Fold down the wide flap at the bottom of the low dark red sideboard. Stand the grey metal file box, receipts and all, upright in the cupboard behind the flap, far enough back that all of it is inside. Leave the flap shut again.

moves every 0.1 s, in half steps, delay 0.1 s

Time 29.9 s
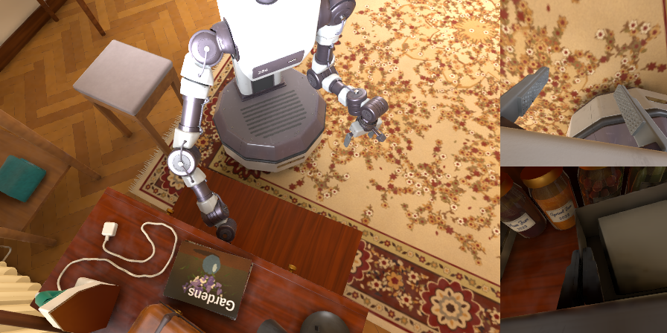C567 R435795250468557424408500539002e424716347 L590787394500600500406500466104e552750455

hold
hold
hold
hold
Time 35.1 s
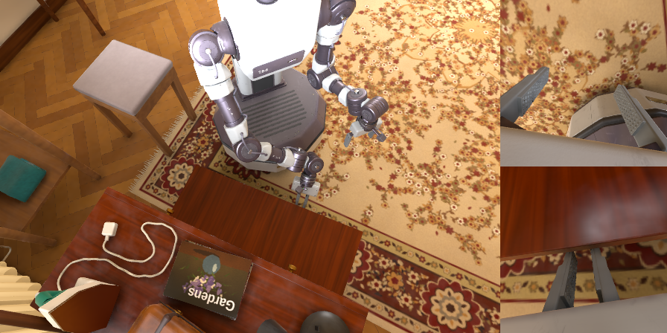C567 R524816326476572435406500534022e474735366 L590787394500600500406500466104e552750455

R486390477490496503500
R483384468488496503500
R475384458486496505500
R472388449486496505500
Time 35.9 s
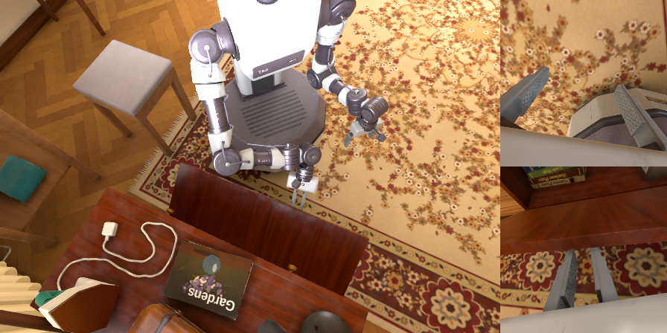C567 R517776313479563425404500527021e458724349 L590787394500600500406500466104e552750455

R455416416486496505500
R453422412486496505500
R450430405486496505500
R446438401486496505500
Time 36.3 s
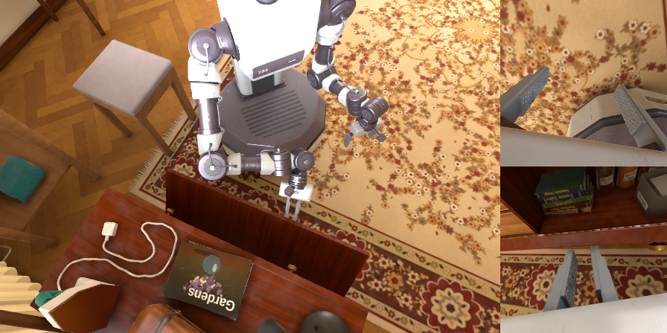C567 R510760298481556419403500524021e449717342 L590787394500600500406500466104e552750455

R444450399486496503500
R444460399488496503500
R450470405488496503500
R455478418490496503500
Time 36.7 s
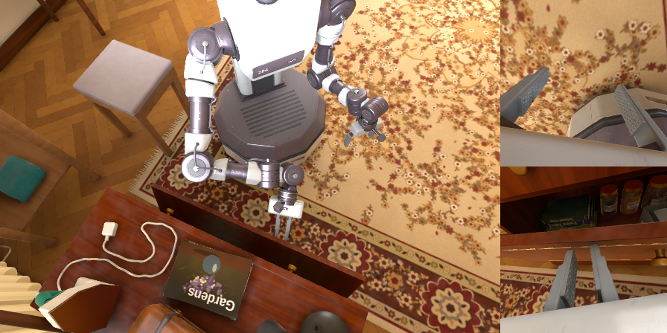C567 R501751280482549415402500521022e439708337 L590787394500600500406500466104e552750455

R467488437492498501500
R474494454494498501500
R483496466
R486498477
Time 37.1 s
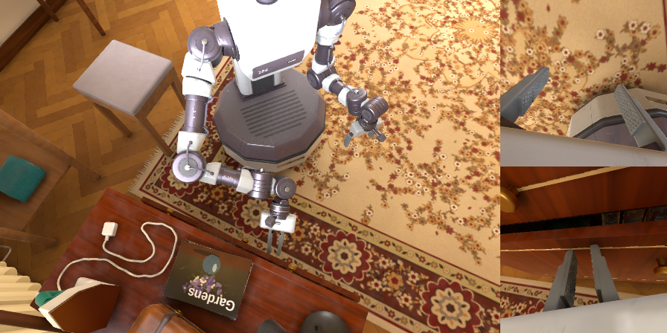C567 R495748268483544412402500519022e434701333 L590787394500600500406500466104e552750455

R500496500498500500500
R510494525498500500540
R524492550498500500540
R527492558500500500540
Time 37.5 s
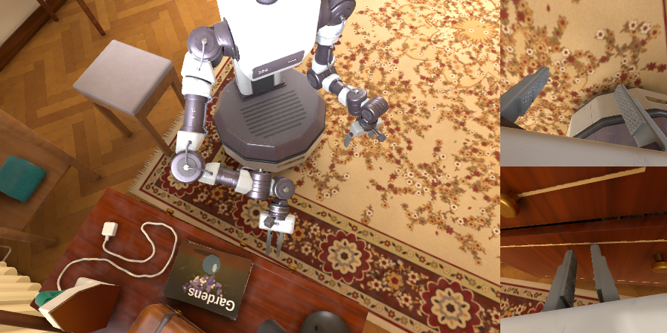C567 R495747269484544411402500518025e434699333 L590787394500600500406500466104e552750455

R526492554500500500540
R519492540500500500540
R510498523500500500540
R503500510500500500540
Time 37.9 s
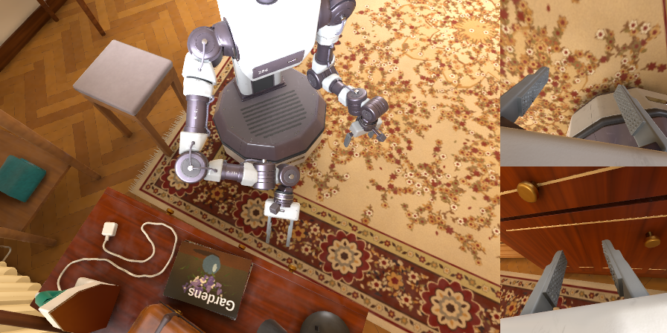C567 R499745279484544411402500518059e436701333 L590787394500600500406500466104e552750455

R500502502500500500540
hold
hold
hold
